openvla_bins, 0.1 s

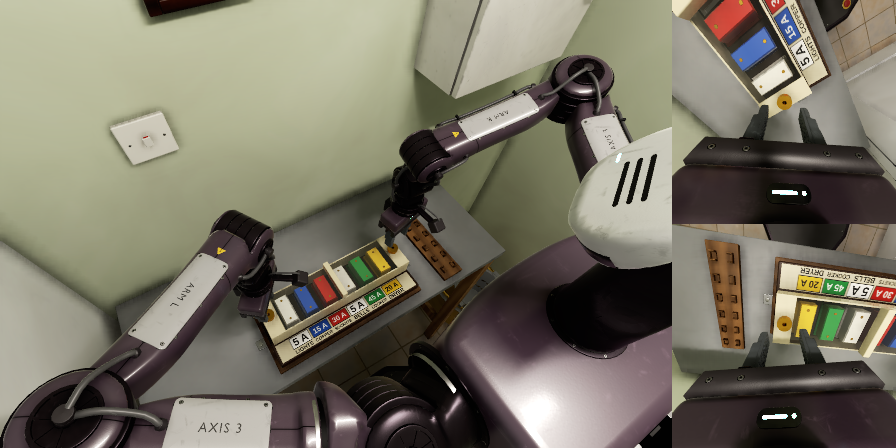R 150 29 871, -2 57 82, -73 55 -40, 44. L -154 179 767, -1 57 82, -12 82 -56, 44. Base. Camera 1734, 2 -57 -82

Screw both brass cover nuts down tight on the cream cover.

128 122 120 128 128 128 101 128 121 117 128 128 128 101 128 128 128
